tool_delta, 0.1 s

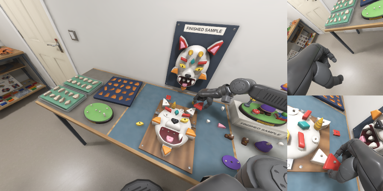R 342 454 414, 0 100 0, -67 0 75, 20, tips 15 23 124, 15 72 125, 7 45 62, -10 43 56, -22 42 51. L -484 324 17, 0 100 0, 35 0 -94, 24, tips 15 -20 124, 15 -74 125, 6 -44 74, -10 -40 66, -21 -39 59. Base. Camera 549, 1 68 74, 100 -1 0

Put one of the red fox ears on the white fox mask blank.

R526518489500500502484t501513497i502488498m500500500r500500500l501499500 L500500500500500500500t500500500i500500500m500500501r500500499l501500500 B500500500
